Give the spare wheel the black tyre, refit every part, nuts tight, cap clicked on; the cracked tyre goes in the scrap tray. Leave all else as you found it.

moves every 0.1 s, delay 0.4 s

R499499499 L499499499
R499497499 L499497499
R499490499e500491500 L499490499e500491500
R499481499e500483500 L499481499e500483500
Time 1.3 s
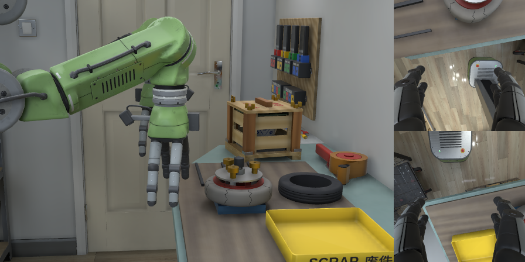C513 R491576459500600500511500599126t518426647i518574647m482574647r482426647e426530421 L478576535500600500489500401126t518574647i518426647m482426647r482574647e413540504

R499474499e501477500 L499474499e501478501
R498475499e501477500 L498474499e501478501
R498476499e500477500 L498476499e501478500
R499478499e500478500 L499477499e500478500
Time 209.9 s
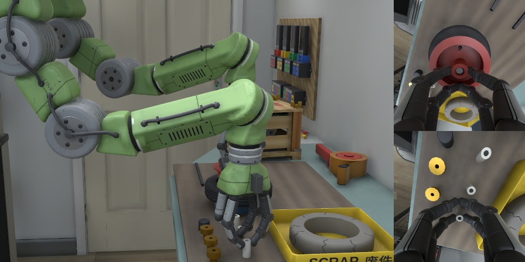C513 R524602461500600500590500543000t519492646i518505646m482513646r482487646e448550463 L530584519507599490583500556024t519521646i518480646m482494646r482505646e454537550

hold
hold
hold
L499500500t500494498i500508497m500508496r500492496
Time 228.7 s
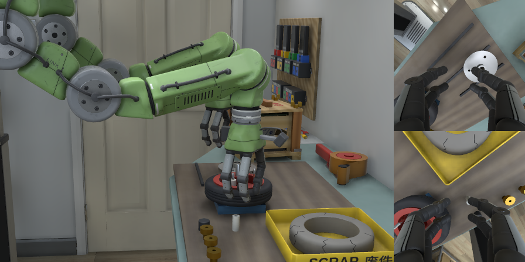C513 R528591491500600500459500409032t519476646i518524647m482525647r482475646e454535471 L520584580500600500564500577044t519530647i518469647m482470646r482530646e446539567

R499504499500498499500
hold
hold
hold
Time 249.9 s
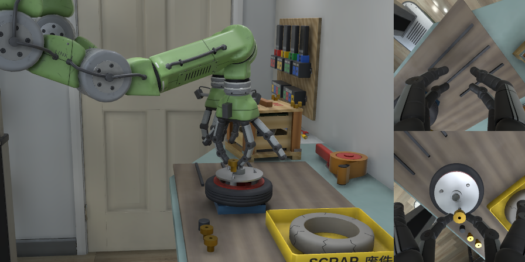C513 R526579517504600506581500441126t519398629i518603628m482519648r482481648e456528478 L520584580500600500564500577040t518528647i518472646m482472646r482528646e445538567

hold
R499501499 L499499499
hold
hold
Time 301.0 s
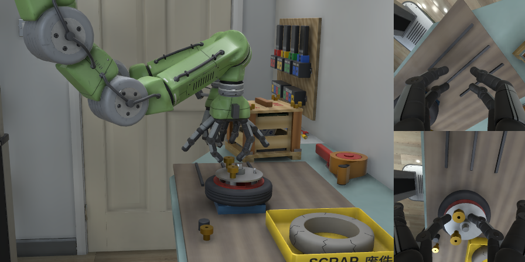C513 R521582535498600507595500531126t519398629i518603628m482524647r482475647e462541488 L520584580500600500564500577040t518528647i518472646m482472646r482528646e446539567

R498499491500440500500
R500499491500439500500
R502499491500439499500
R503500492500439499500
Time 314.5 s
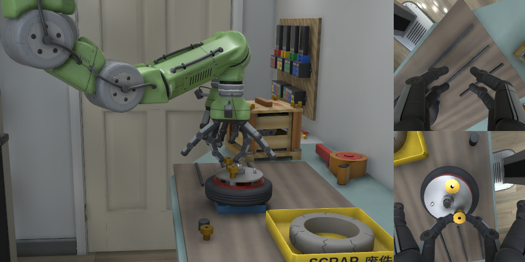C513 R521582527499600494402500521126t519398629i518603628m482518648r482482648e461534486 L520584580500600500564500577040t518528647i518472646m482472646r482528646e446539567

R498500508500560500500
R500499508500560500500
R502499507500560500500
R503499507500561501500
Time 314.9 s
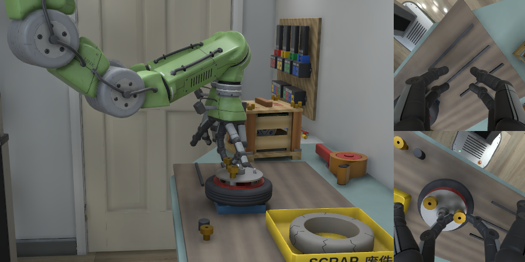C513 R519582529494600497454500589126t519398629i518603628m482518648r482482648e461537487 L519584580500600500564500577040t518528647i518472646m482472646r482528646e446539567

R505499506500561501500
R506499504500561500500
R507499503500561500500
R507499501500557500500
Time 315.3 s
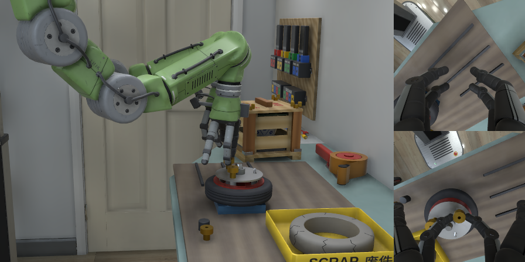C513 R519582533494600503537500593126t519398629i518603628m482518648r482481648e462540487 L519584580500600500564500577040t518528647i518472646m482472646r482528646e446539567

R504500500500536500500
R501500500500515499500
hold
R499499499
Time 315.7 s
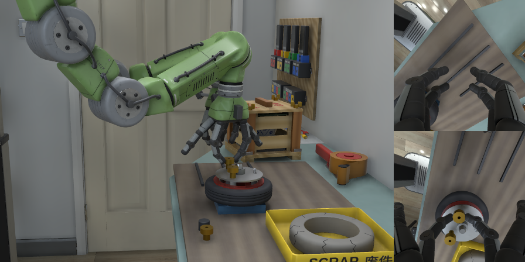C513 R521582535497600506595501531126t519398629i518603628m482517648r482481648e463542488 L520584580500600500564500577040t518528647i518472646m482472646r482528646e446539567

hold
Rm500508500r500496500
Rm500507499r500493500
Rr500492500
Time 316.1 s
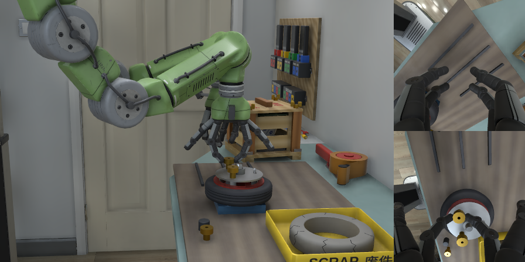C513 R523583535500600507600500499126t519398629i518603628m482517648r482481648e463542488 L519584580500600500564500577040t518528647i518472646m482472646r482528646e446539567

Rm500505500r500495500
Rm500502500r500500499
Rr500502499
hold
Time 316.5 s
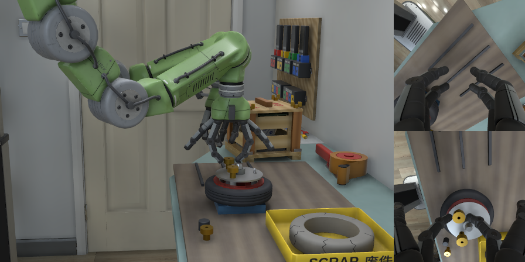C513 R523582535500600507600500499126t519398629i518603628m482522647r482476648e463542488 L520584580500600500564500577040t518528647i518472646m482472646r482528646e446539567

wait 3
R495497499500476500500
R492496498501451500500
R491496496501440500500
R491499494500439500500
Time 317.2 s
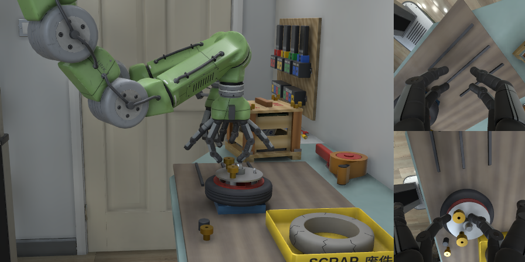C513 R523583535500600507600500499126t519398629i518603628m482525647r482475647e463542488 L520584580500600500564500577040t518528647i518472646m482472646r482528646e446539567

R493499493500439499500
R494500492500439500500
R497499491500439500500
R498499490500440500500
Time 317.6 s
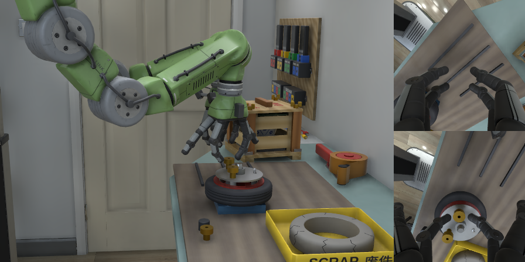C513 R520581535496600506580500560126t519398629i518603628m482525647r482475647e462541488 L520584580500600500564500577040t518528647i518472646m482472646r482528646e446539567

R500499491500439499500
R502500491500439499500
R504500492500439500500
R505500493500439500500
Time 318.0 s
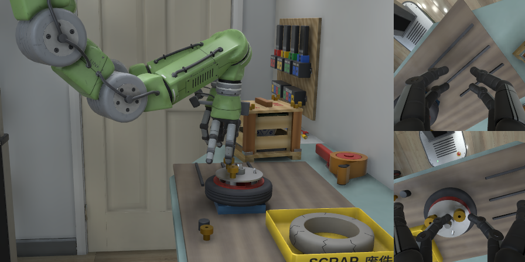C513 R518581531493600501506500600126t519398629i518603628m482525647r482475647e462539487 L520584580500600500564500577040t518528647i518472646m482472646r482528646e446539567

R506499495500440500500
R507499496500440499500
R507499498501439499500
R507499499501439499500
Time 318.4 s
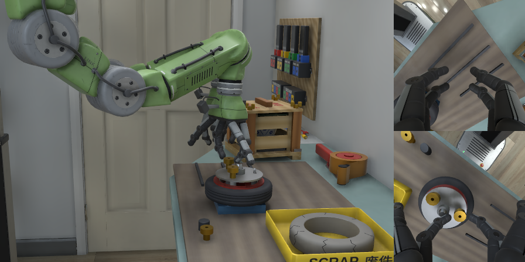C513 R520582528495600495427499568126t519398629i518603628m482525647r482476647e462536487 L519584580500600500564500577040t518528647i518472646m482472646r482528646e446539567

R507499501500440499500
R507499503500440499500
R505500505500439500500
R504500506500440500500
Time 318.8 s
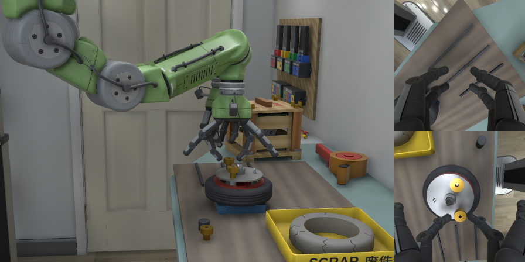C513 R523581527501600494401500488126t519398629i518603628m482525647r482476647e461534487 L520584580500600500564500577040t518528647i518472646m482472646r482528646e446539567

R502499507501440499500
R501499507501439499500
R498499507501439499500
R497499508501440499500
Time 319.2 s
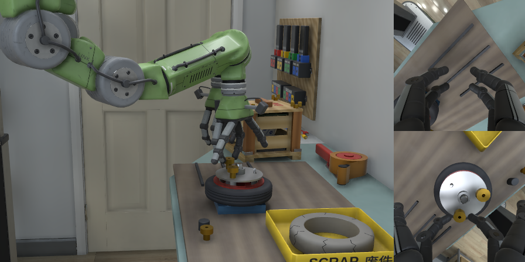C513 R526582529505600496445500416126t519398629i518603628m482525647r482476647e461532486 L520584580500600500564500577040t518528647i518472646m482472646r482528646e446539567

R495501507500440500500
R494502506500443500500
R496502503500463500500
R498501500501486500500
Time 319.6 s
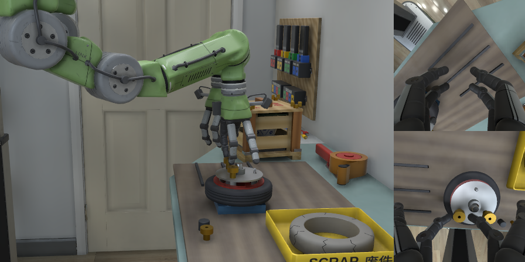C513 R527582532507600502528500404126t519398629i518603628m482525647r482476647e460530486 L520584580500600500564500577040t518528647i518472646m482472646r482528646e446539567

hold
R499499499
Rm500493500r500508500
Rr500507500
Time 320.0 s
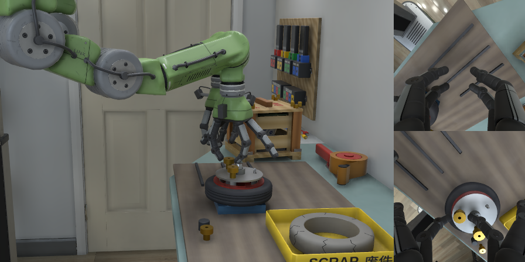C513 R525582535504600505580500441126t519398629i518603628m482524647r482476647e460528486 L520584580500600500564500577040t518528647i518472646m482472646r482528646e446539567

Rm500493500r500508500
Rm500494500r500508499
Rm500492499r500509499
Rm500491499r500510498
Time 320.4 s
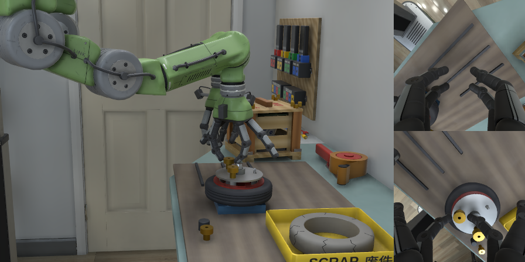C513 R525582535504600506580501441126t519398629i518603628m482521647r482479647e460528486 L520584580500600500564500577040t518528647i518472646m482472646r482528646e446539567

Rm500490498r500511497
Rm500488496r500512496
Rm500487496
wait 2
R502500496500524500500
R504500493500548500500
R504500491500559500500
R502500490499560500500
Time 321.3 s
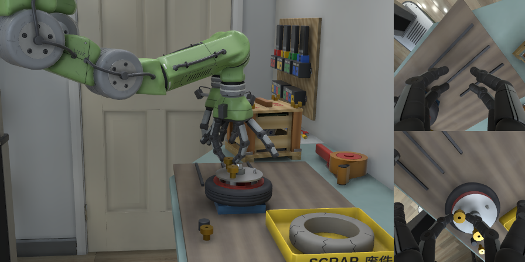C513 R525582535504600506580501440126t519398629i518603628m482518648r482481648e460528486 L520584580500600500564500577040t518528647i518472646m482472646r482528646e446539567

R500500490499561500500
R498500491500561500500
R496500491500561500500
R494500492500560500500
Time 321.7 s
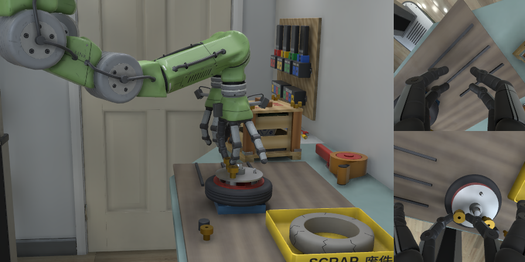C513 R527582532506600503528501404126t519398629i518603628m482517648r482481648e460530486 L519584581500600500564500577040t518528647i518472646m482472646r482528646e446539567

R493500494499561500500
R492500495499561501500
R491500497500561501500
R491500498500560500500
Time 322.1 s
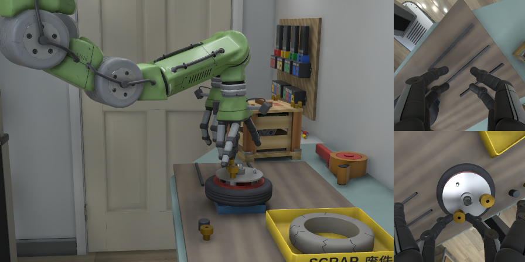C513 R526582528506600497445501417126t519398629i518603628m482518648r482481648e460532486 L520584580500600500564500577040t518528647i518472646m482472646r482528646e446539567

R491500500500560500500
R491500502500560501500
R492500504500561501500
R493500505499561501500
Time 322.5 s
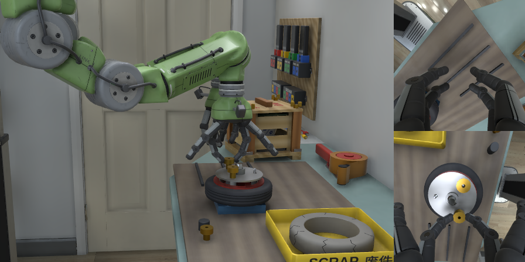C513 R523582527501600494401500489126t519398629i518603628m482518648r482481648e461534486 L520584580500600500564500577040t518528647i518472646m482472646r482528646e446539567

R495500507499560501500e503502502
R496500508500560500500e502502501
R498500508500561500500
R499500508500561500500
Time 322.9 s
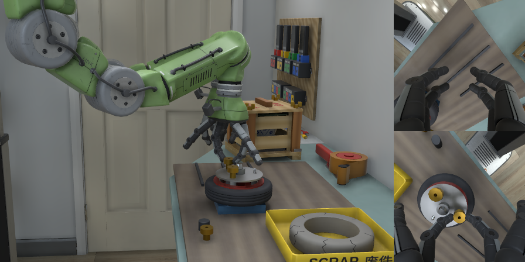C513 R519582528495600496427500569126t519398629i518603628m482518648r482481648e461536487 L519584580500600500564500577040t518528647i518472646m482472646r482528646e446539567

R501500508500561501500
R503500507501560501500
R505500506501561500500
R506500505500561500500
